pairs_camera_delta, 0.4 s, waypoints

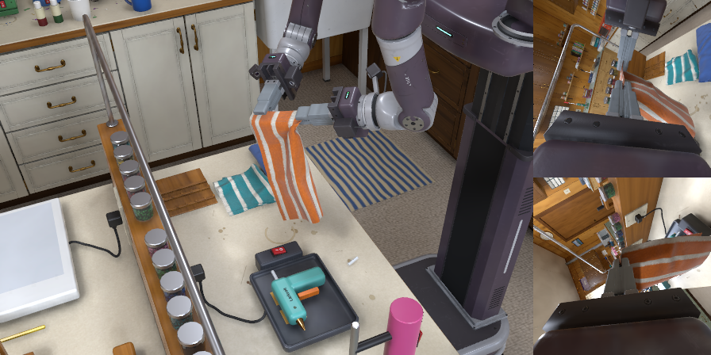R -8 -136 1210, -37 81 -46, 41 59 70, 3. L 73 -122 1153, -86 0 51, 41 57 71, 3. Base. Camera 1780, -4 -76 -64

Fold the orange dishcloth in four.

R: position x=+7 y=-1 z=+2 rotation rx=+5.6 ry=+4.3 rz=+3.3 grip=-3 | L: position x=+3 y=+8 z=+0 rotation rx=+5.9 ry=+3.3 rz=+1.3 grip=+2 | base forward=+0 left=+0 turn_left=+0.0
